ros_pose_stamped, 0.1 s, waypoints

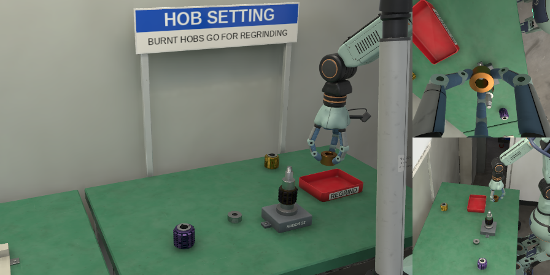R 300 111 196, 0 1 -100, -67 74 0, 36, tips 0 -26 146, 23 14 146, -22 13 146. Camera -756 785 701, 90 -27 -35, -29 -96 0
pose: {position: {x: 0.2997, y: 0.1110, z: 0.1961}, orientation: {x: -0.362, y: 0.932, z: 0.003, w: 0.004}}
gripper: {position: 0.0361}
thumb: {thumb_x: 0.0000, thumb_y: -0.0257, thumb_z: 0.1461}
index: {index_x: 0.0232, index_y: 0.0138, index_z: 0.1459}
middle: {middle_x: -0.0218, middle_y: 0.0130, middle_z: 0.1461}

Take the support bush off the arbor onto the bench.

pose: {position: {x: 0.2966, y: 0.0822, z: 0.1593}, orientation: {x: -0.329, y: 0.944, z: 0.000, w: 0.000}}
gripper: {position: 0.0216}
thumb: {thumb_x: 0.0000, thumb_y: -0.0022, thumb_z: 0.1349}
index: {index_x: -0.0046, index_y: -0.0028, index_z: 0.1294}
middle: {middle_x: 0.0062, middle_y: -0.0036, middle_z: 0.1288}
